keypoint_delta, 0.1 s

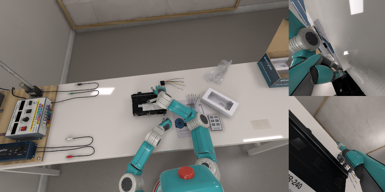R 18 761 429, -11 98 16, -2 -17 99, 0, tips 42 63 53, 15 53 69, 3 55 73, -9 52 70, -21 45 60. L 49 791 296, -12 53 84, -99 -10 -8, 0, tips 9 -28 83, 11 -34 83, 4 -29 45, -6 -27 41, -14 -26 37. Camera 808, -6 87 49, 100 7 0

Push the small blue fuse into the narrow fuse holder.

R500501498i500500500m501500501r500500500l500500500 L500500500495500500504501500t501493498i501507497m500500500r500500500l500500499
